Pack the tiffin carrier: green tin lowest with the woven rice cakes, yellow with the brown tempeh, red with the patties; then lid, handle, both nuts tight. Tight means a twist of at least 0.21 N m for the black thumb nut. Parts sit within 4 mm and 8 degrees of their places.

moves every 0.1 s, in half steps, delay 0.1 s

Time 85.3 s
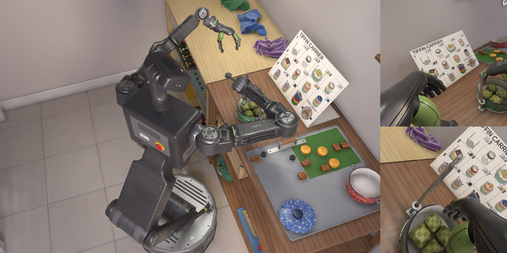C553 R568845551500600500577500564084t515498625i521596625m504596625r488597621l473597606e591790470 L545806604518589457402519498060t515491625i521415625m504416625r488415622l473413609e455801590

R498532496499502498500t500494499i500505500m500506500r500506500l499505498
R498548494t500493499i500504501m500507500r500507500l499506498
R498554496
R498548496i500502500
R499534498t500496499i500505498m500504499r500504500l500503498e498510505
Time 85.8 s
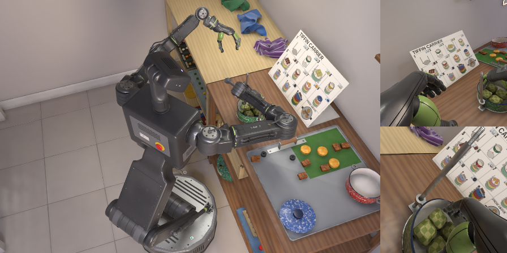C553 R568855551500600499577500564096t515491624i521602626m504603625r488603621l472602603e591795470 L545806604518589457402519498060t515491625i521415625m504416625r488415622l473413609e455801590

R497518499t500488495i501515492m500515493r500511495l500512491e498506505
R497504499t500486493i500516491m500513494e499502503
Rt500487493m500510495r500508495
Rt500484491i500508494m500510495r500505497l499509493
Rt500481490i500502498m500511495r500507496
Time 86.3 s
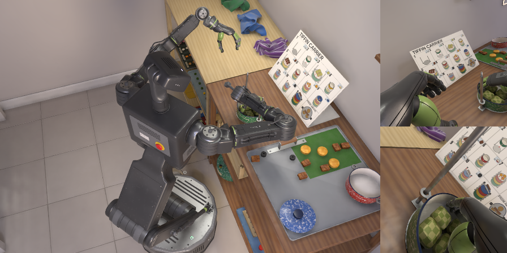C553 R568860550500600499577501563096t514489622i521616618m504611621r488613617l473608600e591797470 L545806604518589457402519498060t515491625i521415625m504416625r488415622l473413609e455801590

Rt502478489m500511495r500507496l498509492
Rt502475487i500501499m500512495r500507497
Rt504477489m500509496r499505498
Rt504483493i500498501m500505498r500503499l498506495
Rt504493497i500493503m500501499l498505496
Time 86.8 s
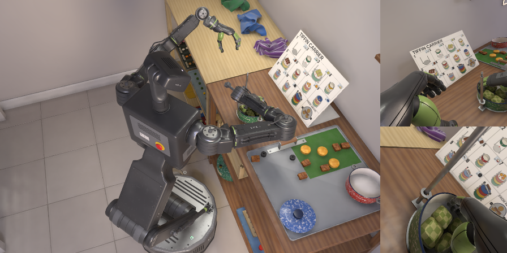C553 R568860550500600500577500563096t511491622i521617617m504613620r488617616l474611598e591797470 L545806604518589457402519498060t515491625i521415625m504416625r488415622l473413609e455801590

Rt504505501i500488505m500498500
Rt504509502i500489504
Rt503500500i500497501m500501500
Rt502493498i500502500m500501501r500498501l499501499
Rt501488496i500507497m500504499r499500500l499503498
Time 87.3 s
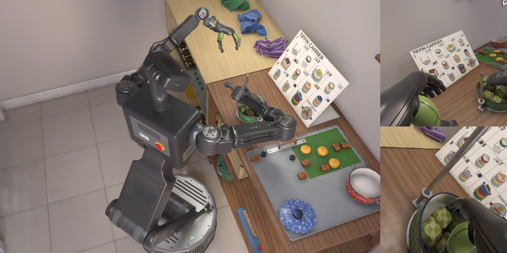C553 R568860550500600500577500564096t514498624i521606621m504612619r488619615l473613596e591797470 L545806604518589457402519498060t515491625i521415625m504416625r488415622l473413609e455801590

Rt501486496i500507498m500504499
Rt501485496i500506498
Rt501484495i500504499
Rt501484495i500502499
Rt502484494m500505498
Rt502483494i500501499
